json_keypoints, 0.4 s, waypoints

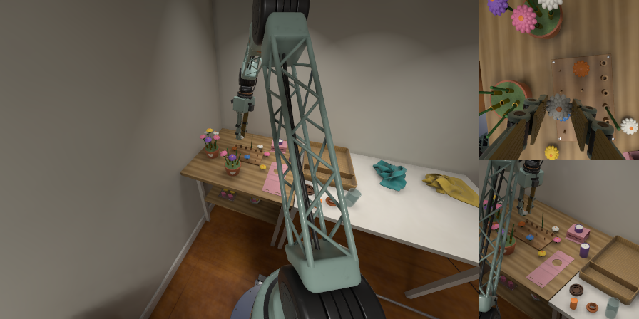R 854 -263 191, -6 14 -99, 47 -87 -16, 42. Base. Head -28 40. Camera 56 170 740, 68 -36 -64, -47 -88 0
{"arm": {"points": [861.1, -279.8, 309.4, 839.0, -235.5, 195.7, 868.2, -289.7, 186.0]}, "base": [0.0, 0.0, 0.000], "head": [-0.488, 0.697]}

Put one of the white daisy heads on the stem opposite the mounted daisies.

{"arm": {"points": [801.3, -238.6, 330.3, 772.5, -188.4, 220.9, 802.6, -238.5, 206.6]}, "base": [0.1, 0.0, 0.000]}
